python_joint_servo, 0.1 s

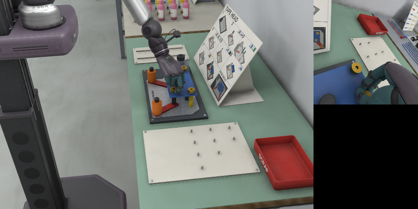R joints -54 82 -46 106 71 9 30, 500 3 90, 1 0 -100, 53 -85 0, 0, tips 28 48 117, 24 56 123, 5 65 125, -10 42 56, -22 42 51. Torso joints 906. Base. Camera 330 -1174 845, 7 82 -57, 99 -11 -3
arm.servo_j([-0.946, 1.433, -0.802, 1.852, 1.232, 0.165, 0.525])
arm.gripper.move(0.000)
arm.move_thumb(0.028, 0.048, 0.117)
arm.move_index(0.024, 0.056, 0.123)
arm.move_middle(0.005, 0.065, 0.125)
arm.move_ring(-0.010, 0.042, 0.056)
arm.move_little(-0.022, 0.042, 0.051)
torso.move(0.906)
base.move(0.000, 0.000, 0.000)

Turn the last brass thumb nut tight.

arm.servo_j([-1.040, 1.528, -0.910, 1.841, 1.228, 0.330, 0.687])
arm.gripper.move(0.001)
arm.move_thumb(0.019, 0.058, 0.113)
arm.move_index(0.022, 0.046, 0.120)
arm.move_middle(0.005, 0.047, 0.118)
arm.move_little(-0.021, 0.041, 0.052)
base.move(0.000, 0.000, -0.001)
